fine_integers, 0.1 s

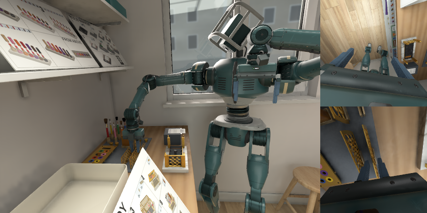R 458 -442 67, 0 0 -100, -39 92 0, 24. L 402 112 379, 0 0 -100, 0 -100 0, 110. Base. Camera 1068 155 517, -80 -54 -24, -55 84 -6
45829,-44224,6742,6205,-30756,-52,2415,40167,11163,37897,31415,25,9,11000,0,0,0

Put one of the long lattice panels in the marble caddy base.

45825,-44219,5827,6199,-30775,-46,2415,40158,11169,37899,31415,26,9,11000,7,9,-1
